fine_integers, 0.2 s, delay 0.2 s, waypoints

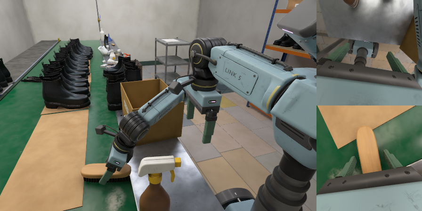R 702 -91 853, 50 -10 -86, -17 -98 1, 80. L 421 -23 1045, 0 0 -100, 0 -100 0, 110. Camera 626 376 1340, -19 -86 -47, -98 20 2
70211,-9075,85254,29699,-2542,8020,7997,42147,-2290,104524,-31414,-28,0,11000

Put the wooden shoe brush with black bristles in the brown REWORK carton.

70221,-9080,84576,29699,-2541,8034,7997,42126,-2292,104564,-31416,-28,-5,11000
